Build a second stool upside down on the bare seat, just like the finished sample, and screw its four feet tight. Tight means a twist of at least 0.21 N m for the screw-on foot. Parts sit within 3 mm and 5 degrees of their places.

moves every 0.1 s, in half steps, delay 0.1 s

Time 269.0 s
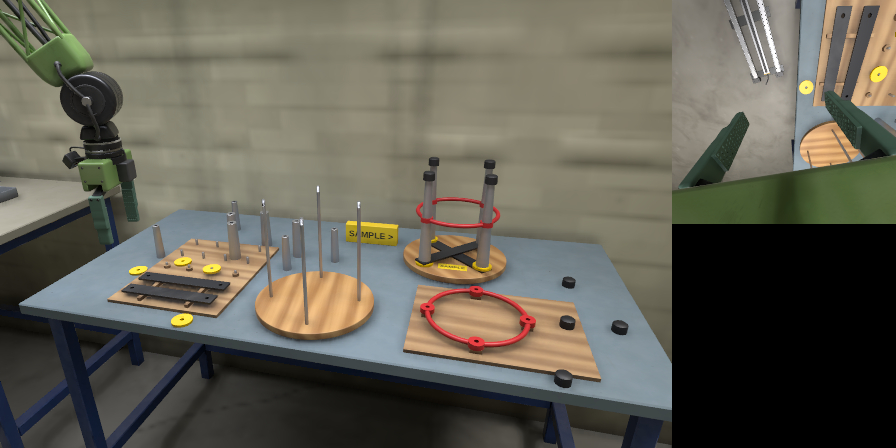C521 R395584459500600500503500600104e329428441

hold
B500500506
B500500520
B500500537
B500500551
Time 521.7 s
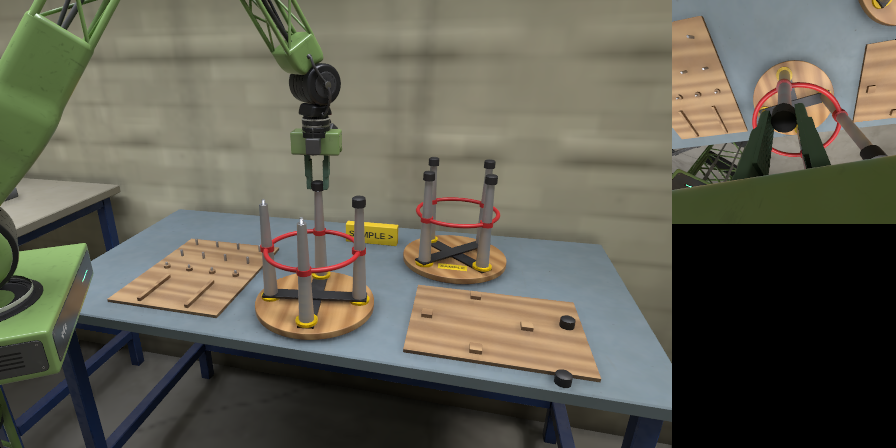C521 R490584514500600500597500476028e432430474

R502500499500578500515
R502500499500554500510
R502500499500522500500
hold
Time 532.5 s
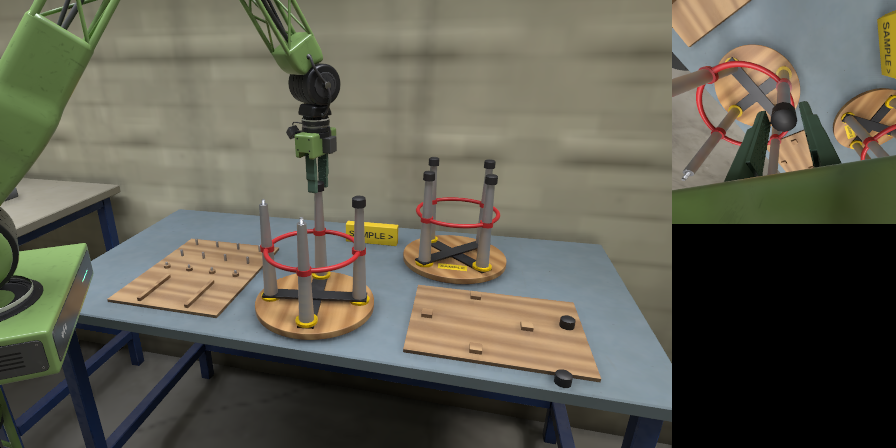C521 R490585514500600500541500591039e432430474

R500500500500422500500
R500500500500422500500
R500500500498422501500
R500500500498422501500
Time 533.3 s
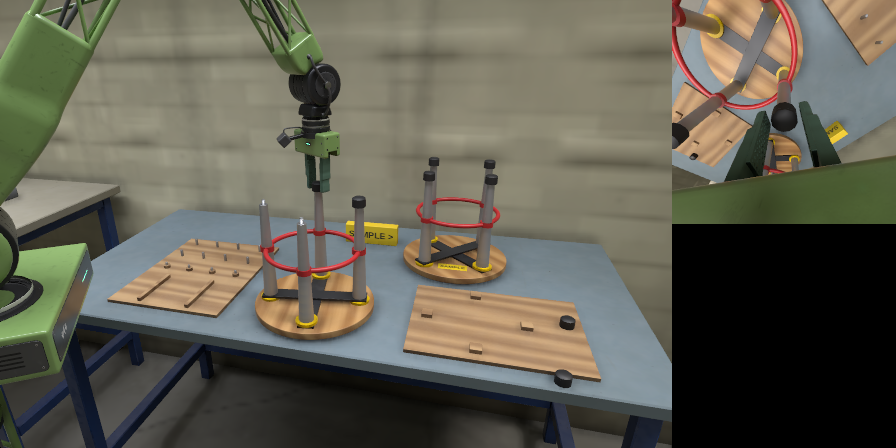C521 R490585514500600500428500570039e432430474

R500500500500422500500
R500500500500422500500
R500500500500422500500
R500500500500422500500
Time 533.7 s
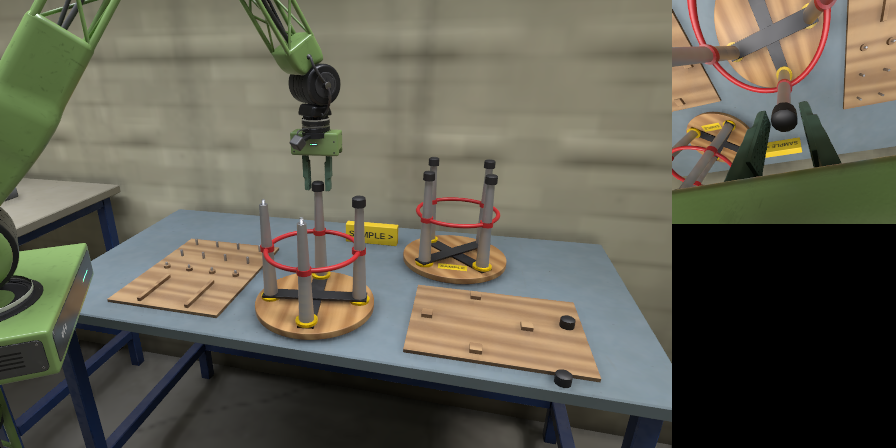C521 R490585514500600500401500516039e432430474

R500500500500422500500
R500500500500422500500
R500500500500422500500
R500500500500422500500
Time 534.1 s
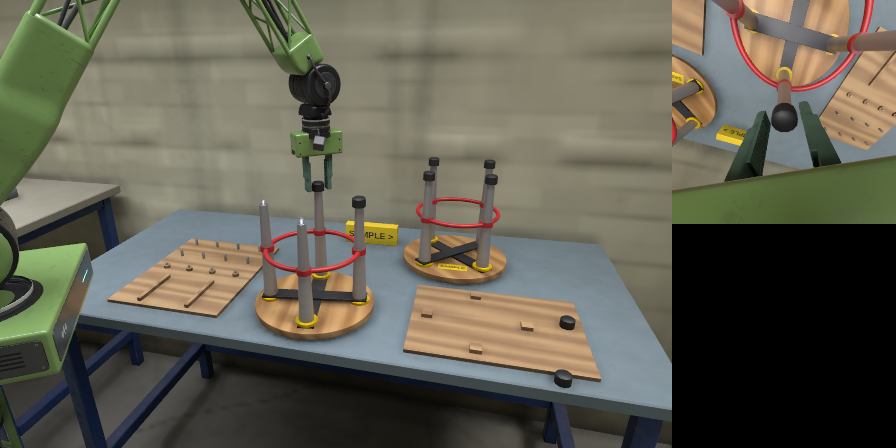C521 R490585514500600500413500450039e432430474

R500500500500422500500
R500500500500422500500
R500500500500422500500
R500500500500422500500
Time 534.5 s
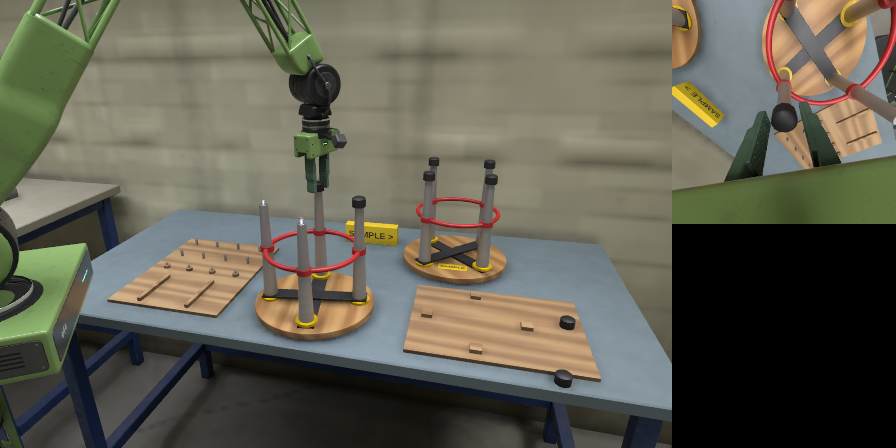C521 R490585514500600500458500409039e432430474

R500500500500422500500
R500500500500420500500
R500500500500420500500
R500500500500434500500
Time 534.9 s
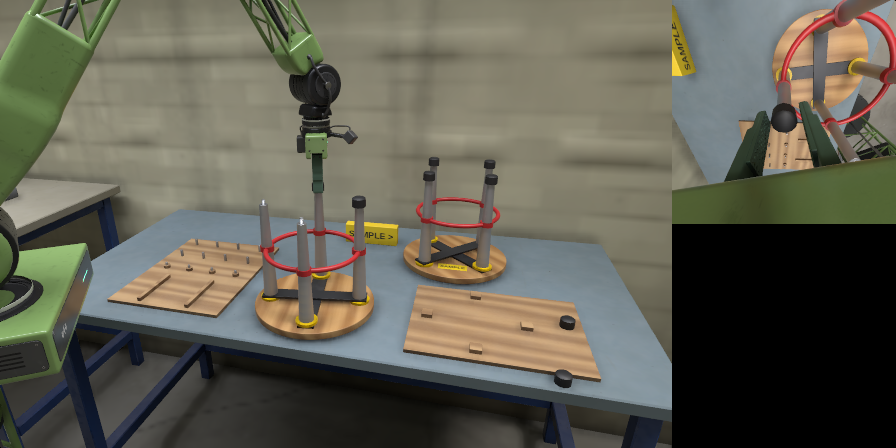C521 R490585514500600500510500401039e432430474

R500500500500466500500
hold
hold
R500500500500500500485
hold
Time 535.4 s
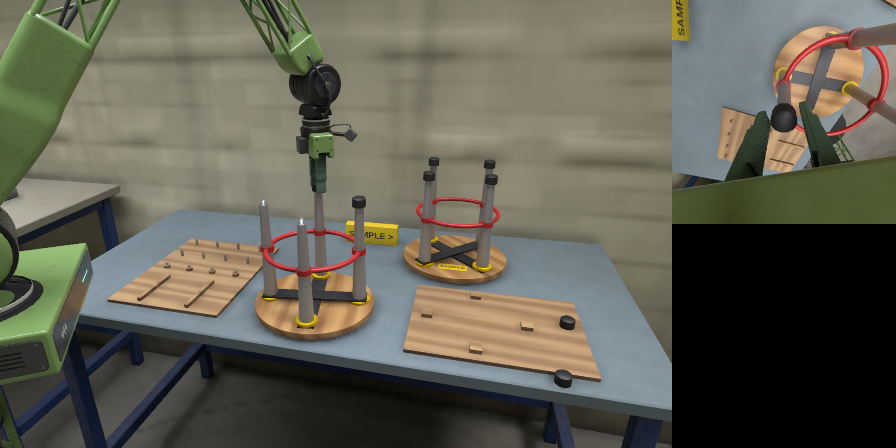C521 R490585514500600500533500405039e432430474

hold
hold
hold
hold
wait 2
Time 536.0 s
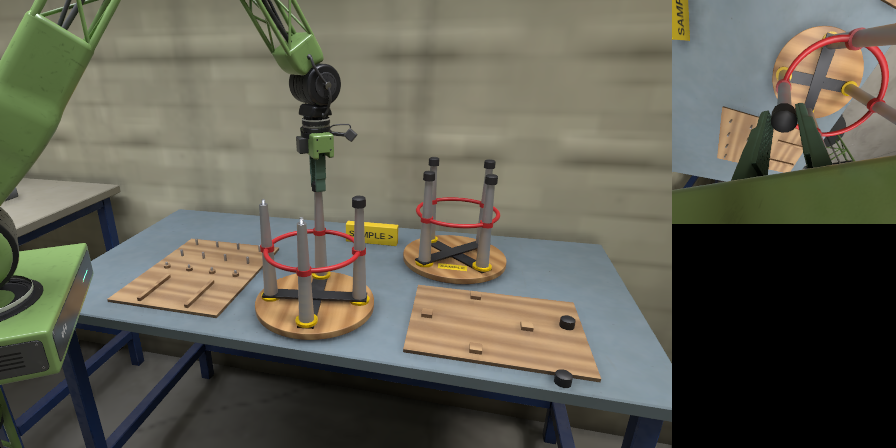C521 R490585514500600500533500405029e432430474

R500500500500504500500
R500500500500528500490
R500500500500560500500
R500500500500576500500
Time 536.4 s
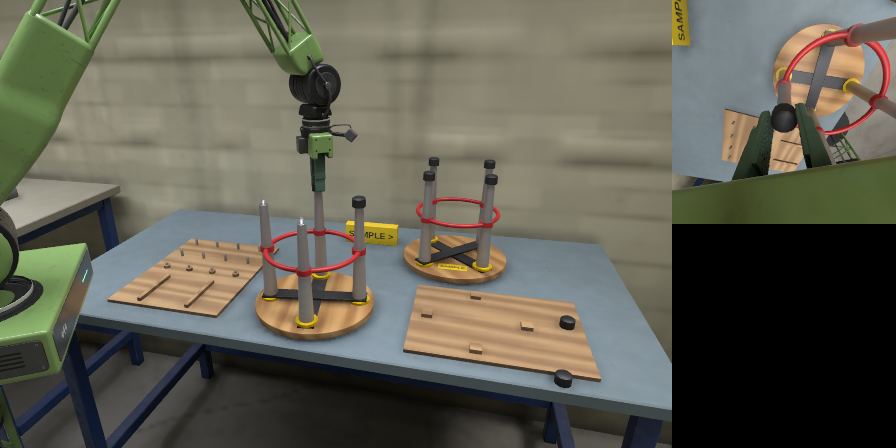C521 R490585514500600500524500403029e432430474

R500500500500580500500
R500500500500580500500
R500500500500580500500
R500500500500580500500
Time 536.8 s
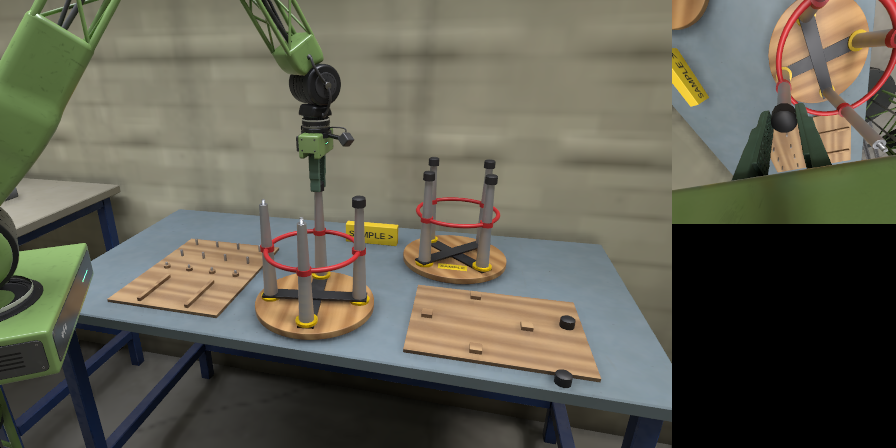C521 R490585514500600500457500410029e432430474

R500500500500580500500
R500500500500580500500
R500500500500580500500
R501500502500580500500
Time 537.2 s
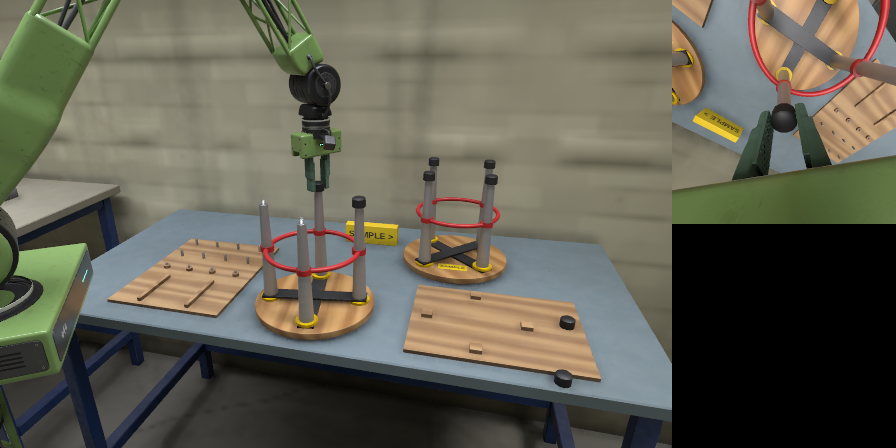C521 R490585514500600500416500445029e432430474

R501500502500580500500
R501500502500580500500
R501500502500580500500
R502500501500580500500
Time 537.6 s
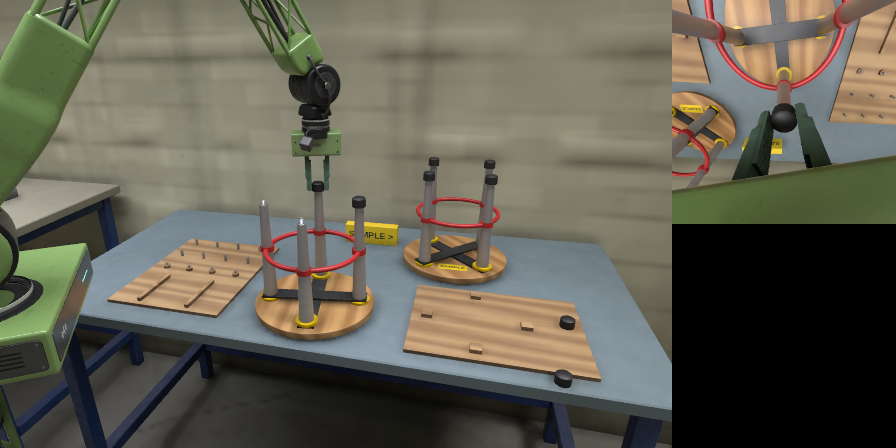C521 R490585514500600500400500504029e432430474

R502500501500580500500
R502500501500580500500
R502500501500580500500
R502500501500580500500
